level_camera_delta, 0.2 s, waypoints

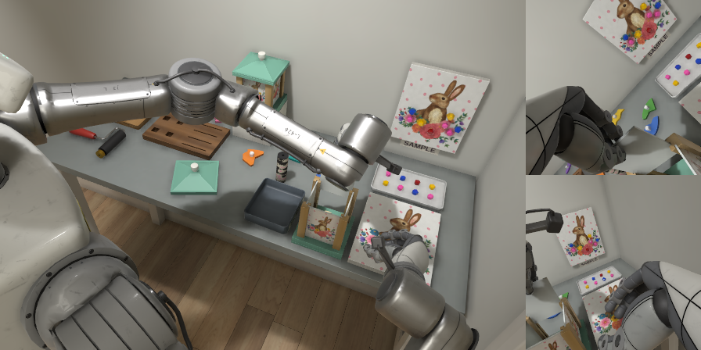R 258 683 492, -32 67 67, 90 0 44, 30, tips 15 27 134, 25 74 135, 6 74 135, -11 74 131. L 210 674 722, -24 95 18, -35 9 -93, 0, tips 17 -42 134, 26 -56 136, 7 -58 135, -11 -47 60. Base. Camera 892, 2 71 71, 100 -3 0

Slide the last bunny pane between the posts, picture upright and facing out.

R500500500500500500500t500500500i500500500m500500500r500500500 L500533500500500500500t499488496i498506497m500504498r500501500 B500499499
